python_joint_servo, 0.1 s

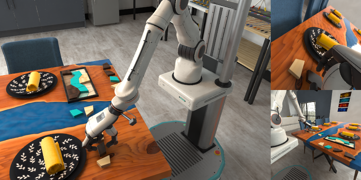R joints -16 31 112 -83 20 97, 666 124 20, -1 0 -100, 97 -23 -1, 22, tips 24 36 154, 24 97 156, 9 62 105, -14 58 94, -30 56 85. Torso joints 504. Base. Camera 897 762 798, -44 -69 -57, -84 54 0
arm.servo_j([-0.275, 0.547, 1.961, -1.454, 0.348, 1.695])
arm.gripper.move(0.022)
arm.move_thumb(0.024, 0.036, 0.154)
arm.move_index(0.024, 0.097, 0.156)
arm.move_middle(0.009, 0.062, 0.105)
arm.move_ring(-0.014, 0.058, 0.094)
arm.move_little(-0.030, 0.056, 0.085)
torso.move(0.504)
base.move(0.000, 0.000, 0.000)

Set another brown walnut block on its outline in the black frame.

arm.servo_j([-0.275, 0.556, 1.960, -1.481, 0.347, 1.724])
arm.gripper.move(0.020)
arm.move_thumb(0.024, 0.038, 0.154)
arm.move_index(0.024, 0.095, 0.156)
arm.move_ring(-0.014, 0.058, 0.093)
arm.move_little(-0.030, 0.056, 0.084)
